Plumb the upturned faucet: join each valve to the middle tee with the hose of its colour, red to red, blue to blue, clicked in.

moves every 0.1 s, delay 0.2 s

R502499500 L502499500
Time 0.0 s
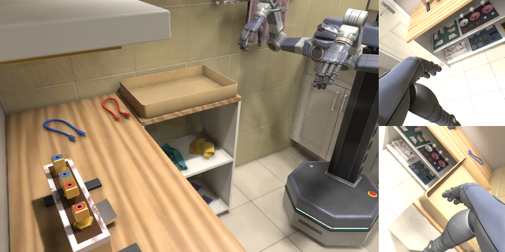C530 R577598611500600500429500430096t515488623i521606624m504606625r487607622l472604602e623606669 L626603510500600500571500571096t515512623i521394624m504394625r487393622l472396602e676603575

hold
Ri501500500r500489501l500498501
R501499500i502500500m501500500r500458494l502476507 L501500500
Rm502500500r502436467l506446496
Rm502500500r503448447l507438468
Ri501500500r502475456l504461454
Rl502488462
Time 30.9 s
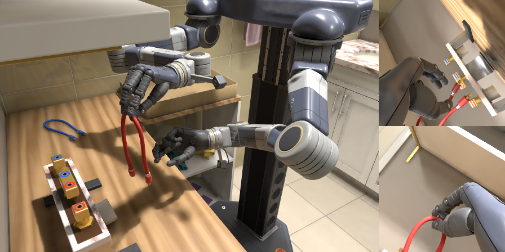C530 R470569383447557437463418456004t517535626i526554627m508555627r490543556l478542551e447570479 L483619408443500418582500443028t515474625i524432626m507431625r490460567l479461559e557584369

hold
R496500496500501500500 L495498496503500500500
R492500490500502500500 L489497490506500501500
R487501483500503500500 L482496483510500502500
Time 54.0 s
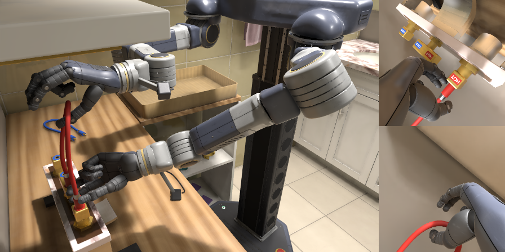C530 R437561366431557455452418469044t515517624i524576625m507576625r490541566l479539560e453563470 L444607360435502424572468438031t514476624i524430625m507430625r490460565l479461559e555548367

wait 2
R509498507t500505500i500495500m500495500 L506498508
R519496514 L513497517
R529494523t500505500i500495500m500495500 L521497528500499501500
R533495530500501499500i500499500m500498500e498499503 L526498536e501495501
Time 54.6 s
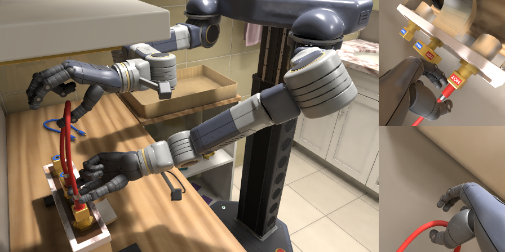C530 R438561367432557455452418468043t515518624i524576625m507576625r490541566l479539560e453563470 L445607361435502424572468438029t515475624i524431625m507431625r490460566l479461559e555547367

R518503537501503497500t501509498i500496499m500496498r500500499l500500498e493502510 L524502542502497503500e493504502
R496512543501506494500t500503499i500498499m500498499r500499500l501500500e486508520 L518507546503495506500e484520502
R479519543501507492500t501509498i500495499m500495499r500500498l500501498e483513527 L512512549504494508500e476535504
R471521542501507492500t499496501i500501501m500501501r500500501l500500501e484515530 L508514549505493508500e471543509
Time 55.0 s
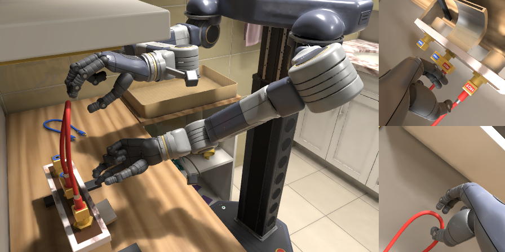C530 R450560379432558456450419469032t515524624i524571625m507570625r490541566l478539559e451564473 L455607375437501422574471439029t515475624i524431625m507431625r490460566l479461559e556546367

R470522541501508492500e485515533 L508514549505492509500e467547514
R471521541501508492500e487515534 L509514549505492509500e467550521
R472520540501507492500e489515535 L509514547505493509500e470547525
R472520540501507492500e491515537 L509512543504494508500e474542528
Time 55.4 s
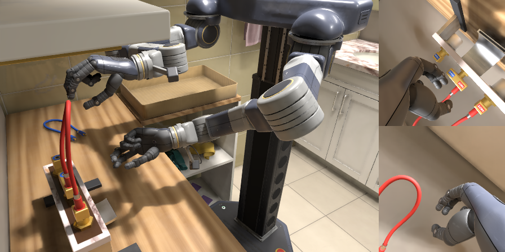C530 R439570397435567464438426474028t515526624i524569625m507569625r490540566l478539559e444570486 L459612396445500417582485446029t515475624i524431625m507431625r490460566l479461559e544564371

R472521539501507492500e493515537 L507509532503495506500e481531525
R471521539501507492500e496515538 L504506521502496504500e488520518
R472521539502507492500e498514538 L502503510e494509509
R472520539502507492500e500513538
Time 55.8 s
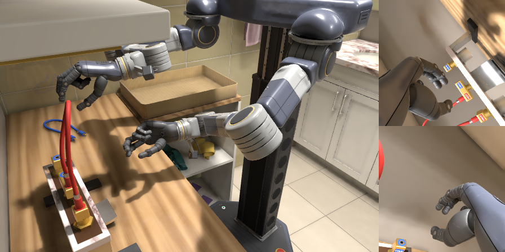C530 R426579415440575471427434481031t515524624i524570626m507570625r490540566l478539560e439576502 L463618414453500412588498453029t515475624i524431625m507431625r490460566l479461559e533581382

R472520538501507492500e503513537
R472520539501507492500e505512537
R472521539501507492500e507512535 L501499500
R472521539501507492500e509511533
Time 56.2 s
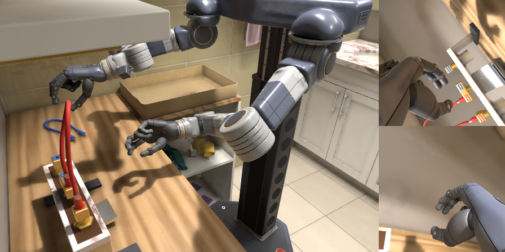C530 R413589433448582478418444488031t515524624i524570626m507570625r490540566l478539560e439583519 L463619417454500411589500454029t515475624i524431625m507431625r490460566l479461559e531584384

R472520539501507493500e510509531
R472520539501507493500e511508529
R472520539501507492500e511507526
R472520539501507492500e511506523
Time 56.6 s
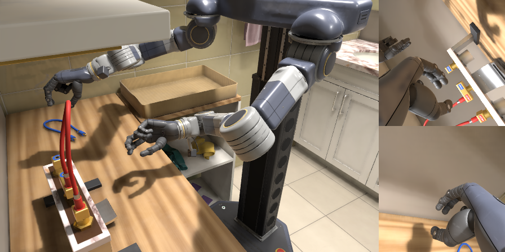C530 R401599450456588485411455496031t515524624i524570626m507570625r490540566l478539560e443587535 L463619417454500411589499454029t515475624i524431625m507431625r490460566l479461559e531584384

R471521539501507492500e510504519
R471520539501507493500e509502517
R472520539501507493500
R473521539501507492500
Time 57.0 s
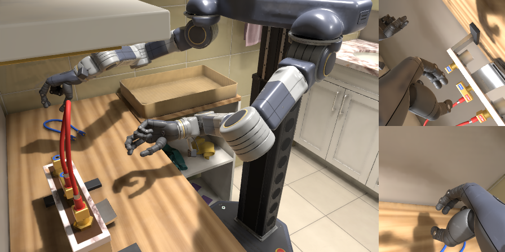C530 R388609468466594490406467505031t515524624i524570626m507570625r490540566l478539560e448590546 L463619417454500411589499454029t515475624i524431625m507431625r490460566l479461559e531584384

R472521539501507492500e504500508
R471520539501507493500e502497506
R472519539501507493500e500497503
R472520539501507493500e498497499
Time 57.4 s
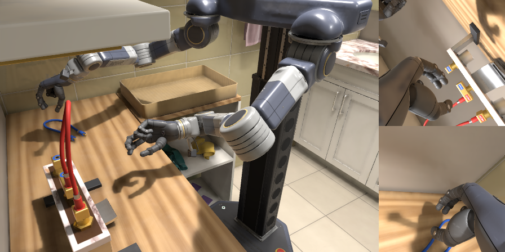C530 R375619485477597494404478515031t515524624i524570626m507570625r490540566l478539560e452591552 L463619417454500411589499454029t515475624i524431625m507431625r490460566l479461559e531584384

R472520539501507493500e495495496
R472520538501507493500e493493493
R473520538501507493500
R475518535501506493500
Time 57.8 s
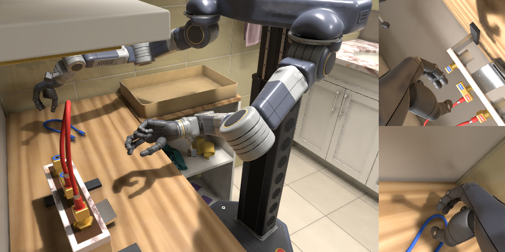C530 R362628503488599498404489525031t515524624i524570626m507570625r490540566l478539560e451589552 L463619417454500411589499454029t515475624i524431625m507431625r490460566l479461559e531584384

R481514527501505495500
R488508518501503497500
R495503509
hold
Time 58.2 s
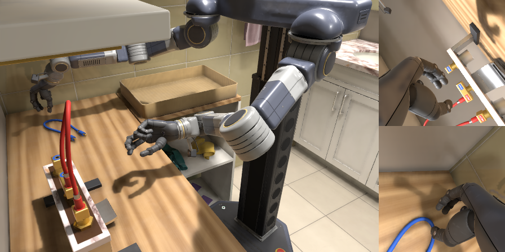C530 R351637518499600499406499534031t515524624i524570626m507570625r490540566l478539560e447587547 L463619417454500411589499454029t515475624i524431625m507431625r490460566l479461559e531584384

R502499499500501501500
hold
hold
hold
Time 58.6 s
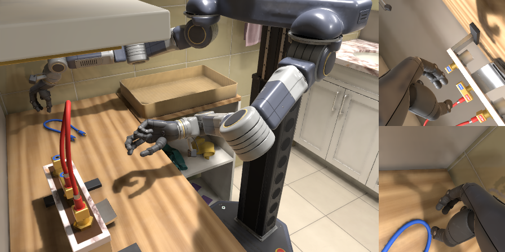C530 R350638520500600500406500535031t515524624i524570626m507570625r490540566l478539560e446586546 L463619417454500411589499454029t515475624i524431625m507431625r490460566l479461559e531584384

hold
L502499499
R502498499 L503500498
L502500499
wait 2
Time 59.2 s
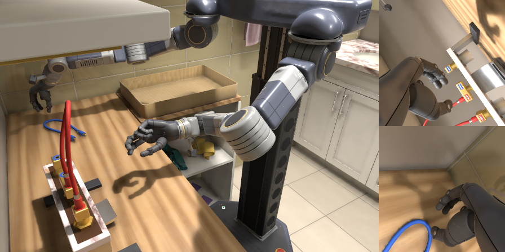C530 R350638520500600500407500535031t515524624i524570626m507570625r490540566l478539560e447586546 L463619416454500411589499454029t515475624i524431625m507431625r490460566l479461559e531584384

hold
R502505500500502500500t500502500i500498500m500499500
R502513499500505500500t501509498i500495499m500497499r500500499l501500499
R502522498501507500500t500502500i500498500m500499500r499500500l501500500
R502526499501507500500t501509498i500495499m500496499r500500498l500500499
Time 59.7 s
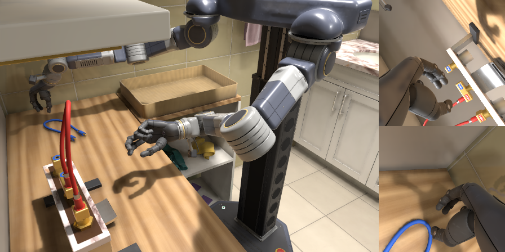C530 R350639520500600500407500537031t515524624i524570626m507570625r490540566l478539560e446587545 L463619417454500411589499454029t515475624i524431625m507431625r490460566l479461559e531584384

R502522499500504500500t500499501i500499500m500498501r500500501l500500501
R502515500t500504499i500497499m500498499r500500499l500501500e498502494
R502507500t499497501i500501500m500500501r500500501l500500501 L502499500
Rt500498501
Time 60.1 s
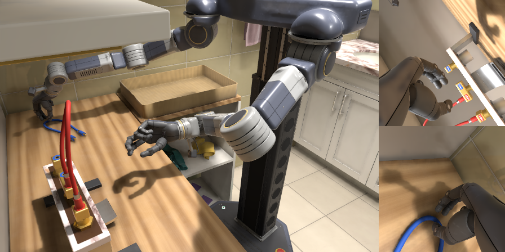C530 R350649519500600500411500545019t516531623i524565625m507566625r490540565l479539559e446590541 L463619416454500411589499454029t515475624i524431625m507431625r490460566l479461559e531584384

Rm500501501
Rt500503500i500498500m500498500r500500499l500500499
Rt501509498i499495499m499496498r500500497l501500497
Rt501515495i499492498m499492497
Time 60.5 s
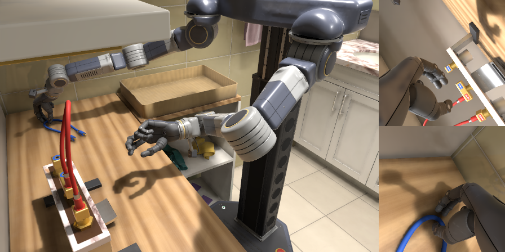C530 R350650519500600500411500545020t515530624i524565625m507565625r490540566l478539560e446590540 L464619416454500411589499454029t515475624i524431625m507431625r490460566l479461559e531584384

R501501501t502518494i499492498m499492497r500500497l501501497
R502498500i499494499r500500497l501501497
R504493498500499501500m500496499
R507486495501497503500t501511496i499494498r500500497l500500498
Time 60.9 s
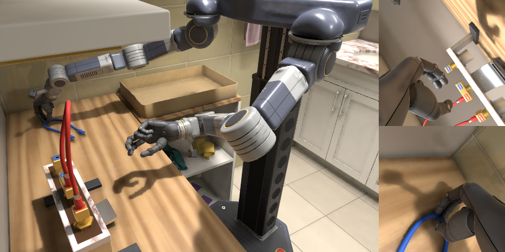C530 R350651519500600500411500545006t516539622i523560624m506559623r490540563l479539556e446590540 L463619416454500411589499454029t515475624i524431625m507431625r490460566l479461559e531584384

R510479492501496505500t501512496i500493498m500495499r500500497l500500498
R513474489501495507500l500500498
R515471487502494509500t501512496i499492498m500494498r500501498l500501498
R517466484502492510500t501513495m500493497r500501498l500501498e509499519
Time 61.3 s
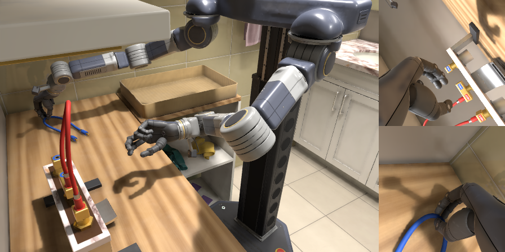C530 R353644517494600501409495541005t516539622i523560624m506559624r490540559l479540554e448590545 L463619416454500411589499454029t515475624i524431625m507431625r490460566l479461559e531584384

R520460481502491512500i499491497e509497519
R523457478503490513500i499491497r499501499l500501499e510499517
R524458476503489514500e510500515
R525458475502489515500t501514495r499501499e509499513
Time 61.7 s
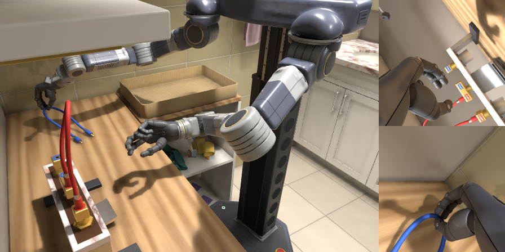C530 R359629509477597503407477529005t516539622i524559625m506558624r491541557l479541552e453591554 L463619416454500411589499454029t515475624i524431625m507431625r490460566l479461559e531584384

R526459475502489515500r500502499e507498511
R527461474502489514500e505498508
R528462473502489513500e503498505
R529465472502489513500i498490497e502498503
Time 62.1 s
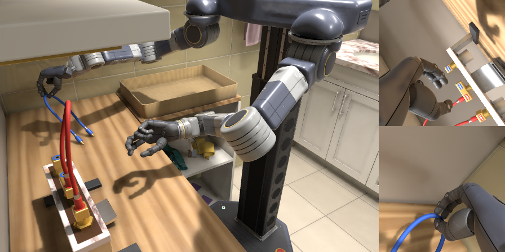C530 R369610498456590501411456512005t516539622i524560625m506559624r490542556l478542551e457590560 L464619416454500411589499454029t515475624i524431625m507431625r490460566l479461559e531584384

R531468470501489512500e500499500
R533472468500489511500m500492497e498500498
R534476467500490510500e496501495
R535479466500490510500e494502491
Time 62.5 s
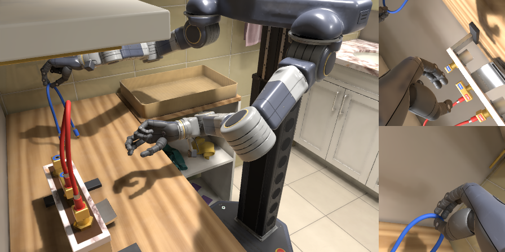C530 R382595485440580494420439497005t516539623i524560625m506559624r490543556l478542551e459590562 L463619416454500411589499454029t515475624i524431625m507431625r490460566l479461559e531584384

R536481464499490509500t501515494e492503488
R537485464499490507500e491504485
R538487464499490507500e489503482
R537489463498490506500e488503478
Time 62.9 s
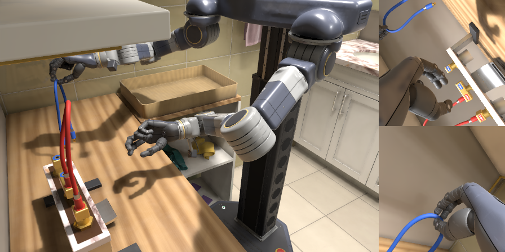C530 R396586469431570483431429486005t516539623i523559625m507558625r490543556l478542551e456591559 L463619416454500411589499454029t515475624i524431625m507431625r490460566l479461559e531584384

R537490462498490505500e487503474
R536490461499490505500e485501472
R535491461499489505500e486500469
R534490460498489504500i499490496m499492496e487500467
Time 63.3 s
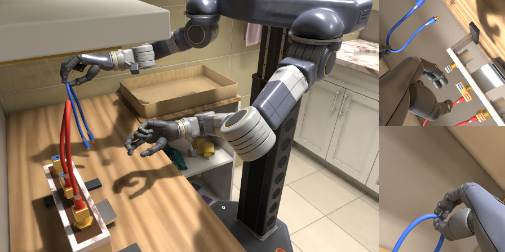C530 R412581453428563471441423478005t516539623i523559625m507558625r490543556l478542551e451592549 L463619416454500411589499454029t515475624i524431625m507431625r490460566l479461559e531584384

R534490460498488503500e488497466
R532490459499487502500e489494466
R530490458500487502500i498490497e490493466
R528490459500487501500e492492468
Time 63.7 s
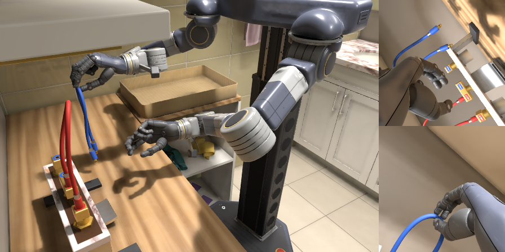C530 R427578434431559458450419470004t517539623i524559625m506558625r490543556l478542551e445591535 L463619416454500411589499454029t515475624i524431625m507431625r490460566l479461559e531584384

R526491461499487501500e495492471 L501499501
R522492465499489501500t500517494e496493475 L499500506501502501500
R519493470499490500500e498494478 L497500513501504500500
R516494476500492500500e498495483 L494500520500507500500
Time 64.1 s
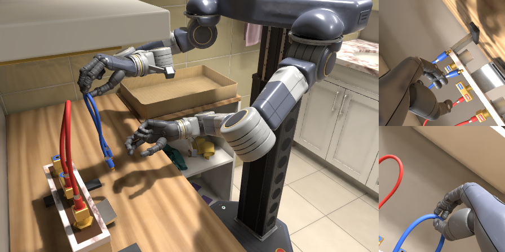C530 R438574416439558445458418461004t517538623i524558625m506557624r490543556l478542551e441588521 L463619417454500411589500454029t515475624i524431625m507431625r490460566l479461559e531584384

R512495482500494500500i498489496e499495487 L492500525500509500500
R508496488500495500500m500492496e500497492 L494500521500507500500
R506497492e499499496 L496499514500505500500
R504498496e499499497 L499499507
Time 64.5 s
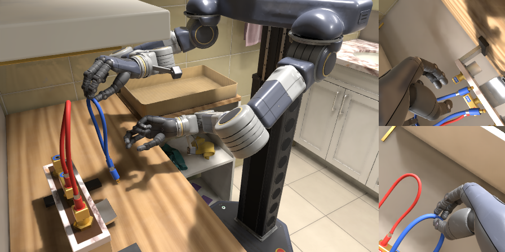C530 R444572405446558439462418457004t517539623i524559626m506557624r490543556l478542551e441585512 L460619426445500416584500445029t515475624i524431625m507431625r490460566l479461559e528584387

R503499499499499500500e500499500
hold
R501499501
hold
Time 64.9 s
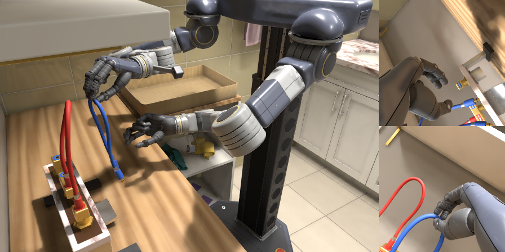C530 R446571404447557437463418456004t517539623i524559626m507557624r490543556l478542551e440585511 L459619428443500418582500443029t515475624i524431625m507431625r490460566l479461559e527584388

hold
hold
hold
hold
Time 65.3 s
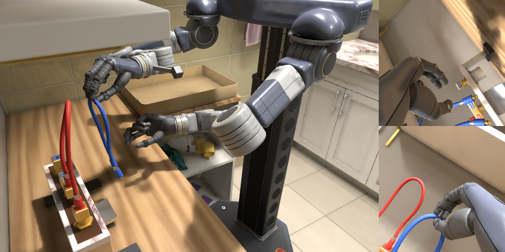C530 R445571404448557437463418456004t517539623i524559626m507557624r490543556l478542551e440585511 L459619428443500418582500443029t515475624i524431625m507431625r490460566l479461559e527584388

hold
Rt500517493
hold
hold
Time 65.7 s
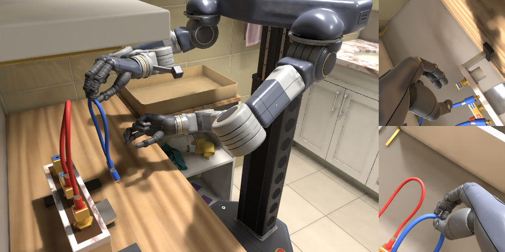C530 R445571404448557437463418456004t517539623i524559626m507557624r490543556l478542551e440585511 L459619428443500418582500443029t515475624i524431625m507431625r490460566l479461559e527584388

hold
hold
hold
hold
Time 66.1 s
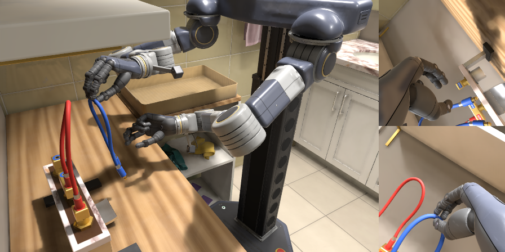C530 R445571404448557437463418456004t517539623i524559626m507557624r490543556l478542551e440585511 L459619428443500418582500443029t515475624i524431625m507431625r490460566l479461559e527584388

hold
hold
hold
hold
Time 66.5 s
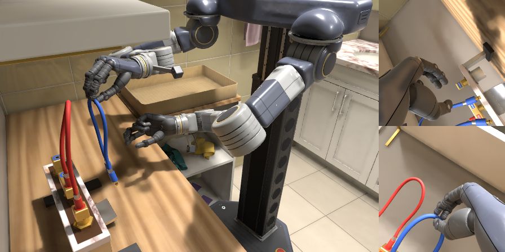C530 R445571404448557437463418456004t517539623i524559626m507557624r490543556l478542551e440585511 L459619428443500418582500443029t515475624i524431625m507431625r490460566l479461559e527584388

hold
hold
hold
hold
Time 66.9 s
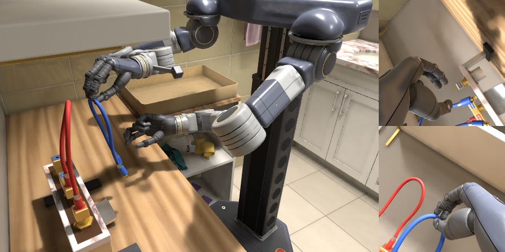C530 R445571404448557437463418456004t517539623i524559626m507557624r490543556l478542551e440585511 L459619428443500418582500443029t515475624i524431625m507431625r490460566l479461559e527584388

hold
hold
hold
hold
